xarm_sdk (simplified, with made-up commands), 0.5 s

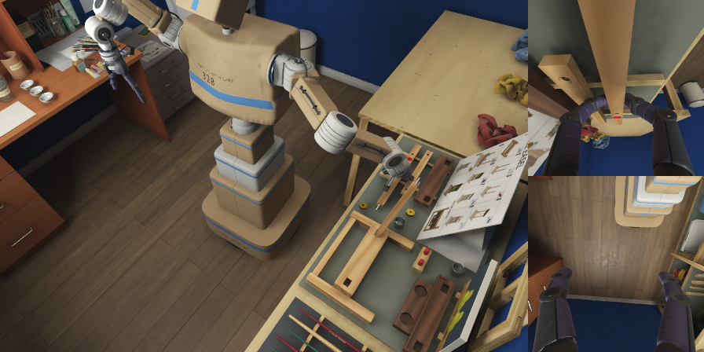R 337 -231 332, 0 0 -100, 0 100 0, 126, tips 0 -74 146, 0 74 147. L -47 676 39, -57 4 -82, -6 -100 -1, 17, tips 0 17 144, 0 -17 145. Base. Camera 871 766 1100, -48 -39 -79, -56 83 -6
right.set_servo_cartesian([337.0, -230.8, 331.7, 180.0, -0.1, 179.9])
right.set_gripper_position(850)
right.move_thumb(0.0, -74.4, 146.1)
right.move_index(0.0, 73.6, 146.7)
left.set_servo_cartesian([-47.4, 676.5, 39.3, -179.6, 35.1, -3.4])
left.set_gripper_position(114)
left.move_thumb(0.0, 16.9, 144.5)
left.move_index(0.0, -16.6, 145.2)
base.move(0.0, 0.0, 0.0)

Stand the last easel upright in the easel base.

right.set_servo_cartesian([336.9, -230.8, 331.7, 179.9, -0.1, 179.9])
left.set_servo_cartesian([-50.6, 630.4, 87.4, -179.8, 35.2, -3.5])
left.set_gripper_position(19)
left.move_thumb(0.0, -0.9, 137.6)
left.move_index(0.0, 11.4, 132.2)
